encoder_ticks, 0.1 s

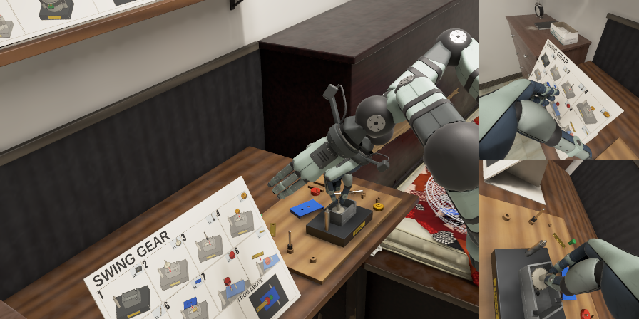R joints 128 29 54 119 39 8 -32, 478 -64 102, -3 3 -100, 87 49 -1, 0, tips 13 31 105, 14 45 106, 5 37 56, -8 34 50. L joints 170 40 55 127 81 -10 77, 454 235 342, 65 -37 -66, -30 -93 23, 81, tips 13 10 103, 18 -89 104, 3 -89 105, -11 -90 102. Torso joints 646. Base. Camera 17 1098 882, 48 -74 -47, -86 -51 -7
3510,2383,2658,3405,2494,2143,1688,0,13,31,105,14,45,106,5,37,56,-8,34,50,3981,2500,2675,3496,2965,1929,2920,81,13,10,103,18,-89,104,3,-89,105,-11,-90,102,646,0,0,2048

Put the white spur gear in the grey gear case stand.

3502,2381,2654,3405,2489,2153,1685,0,14,38,103,15,39,104,5,37,56,-8,34,50,3981,2500,2675,3496,2965,1929,2920,81,13,10,103,18,-89,104,3,-89,105,-11,-90,102,646,0,0,2048
